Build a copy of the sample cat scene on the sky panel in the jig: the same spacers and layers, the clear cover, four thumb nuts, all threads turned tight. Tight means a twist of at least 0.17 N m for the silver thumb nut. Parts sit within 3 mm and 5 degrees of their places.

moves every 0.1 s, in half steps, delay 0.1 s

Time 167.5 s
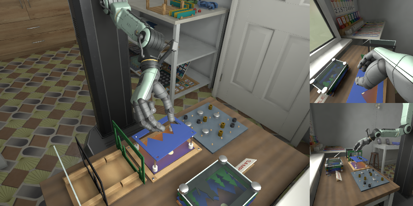C538 R507604361551576459425516436029t519532649i531581650m508581650r487548579e458546481

R493518523534548499500
R493518523531550502500
R494516523530552504500
R497514522530552506500
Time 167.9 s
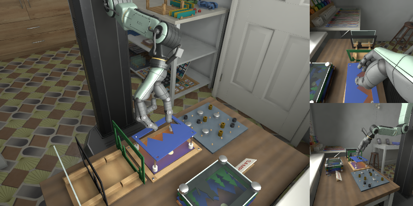C538 R505609366537584461408528474029t519532649i531581650m508581650r487548579e464546472

R499514521527550507500
R498514518527552509500
R499514515529552509500
R501514511530550510500
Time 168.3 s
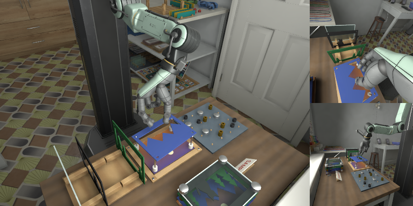C538 R503612371518593467405525518029t519532649i531581650m508581650r487548579e474543458

R501514511530548510500
R499514510529546507500
R498516508528542505500
R496514507527536502500
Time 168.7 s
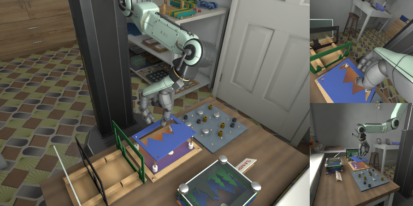C538 R502615375501599483418511556029t519532649i531581650m508581650r487548579e484536441

R496510507523528501500
R496506507517520499500
R498504506511514499500
hold
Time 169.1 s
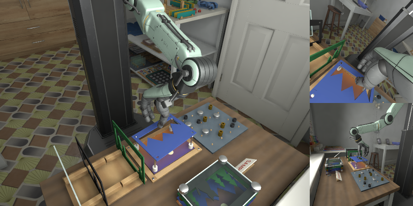C538 R501618377498600500433498574029t519532649i531581650m508581650r487548579e488528427

R499500502503502499500
hold
R500500500500500500500
hold
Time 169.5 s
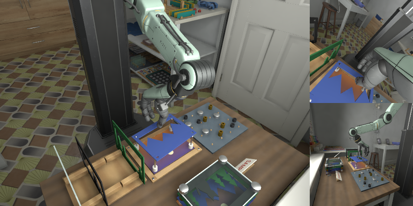C538 R501618378498600503435497576029t519532649i531581650m508581650r487548579e488527425

hold
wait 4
R499506497
R497514497
R497518497
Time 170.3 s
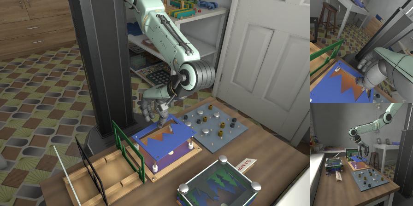C538 R500619378498600503435497576029t519532649i531581650m508581650r487548579e489527424

R499518497
R499514497
R498512499
R500508500
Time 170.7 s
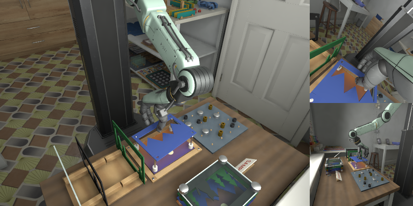C538 R500623377498600503435496576029t519532649i531581650m508581650r487548579e490524421

hold
hold
Rt500503500i500498500m500498500
Rt500506500i500495500m500495500
Ri500495500
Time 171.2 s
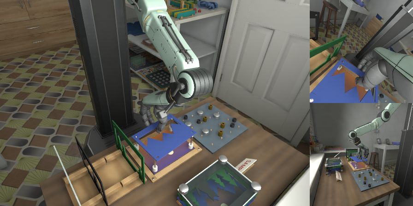C538 R500624377498600502435497576029t519532649i531580650m508580650r487548579e491523420

Rt500504500i500494500m500495500
Rt500504500i500494500m500495500
Rt501503499i499498499m500499499
Rt501512497i499495498m500496498r500500498
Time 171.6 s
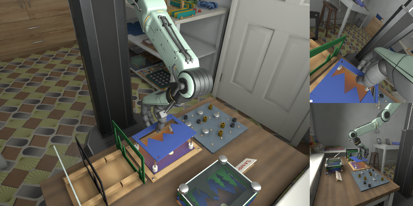C538 R500624377498600502435497576019t519536649i531575651m508575650r487548579e491523420

Rt502521493i498492497m499492496r500500496
Rt502522492i498489496m499490496
Rt503522493i498488497m499489496r500500496
Ri499488496r500500497
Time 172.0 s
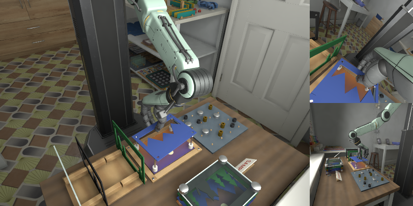C538 R500624377498600502435497576016t519539648i530575650m508575650r487548576e491523420

Rr500500497
Rt502522493r500501497
hold
R500498500r500501497
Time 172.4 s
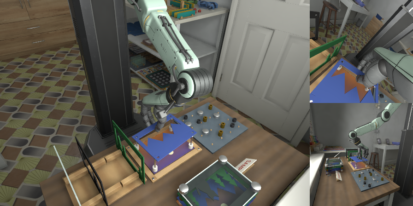C538 R500624377498600502435497576016t519539648i531574650m508574650r487549572e491523420

R500492500
R500488500r500501497
R500484500
R500484500
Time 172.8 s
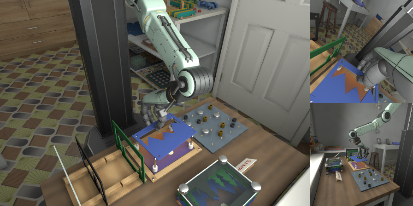C538 R500622377498600502435497576016t519538648i531574650m508574650r487550569e490524421

Rr500501499
R500498500
hold
hold
R498500499500496500500
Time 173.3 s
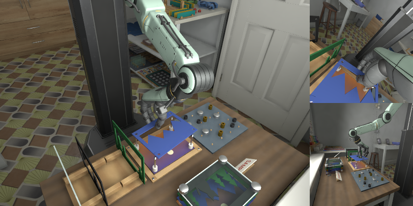C538 R500620377498600502435497576016t519538648i531574650m508574650r487551567e489526423

R497500497500490500500
R494500494500480500500
R491498489500470500500
R490498486500460500500
